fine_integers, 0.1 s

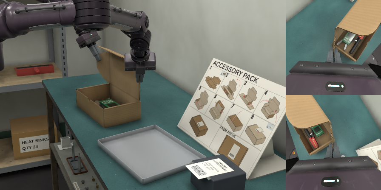R 605 -166 192, 28 46 -84, 87 -49 2, 2. L 608 175 193, 30 -45 -84, -86 -52 -3, 2. Base. Camera -168 -1370 660, 51 78 -35, 84 -54 1
60530,-16581,19230,-24021,-14167,-7142,224,60761,17470,19345,24259,-13841,7275,223,0,0,0

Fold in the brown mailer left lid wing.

59228,-15540,19079,-26127,-11009,-8065,0,59478,16491,19125,26198,-10764,8123,0,0,4,6
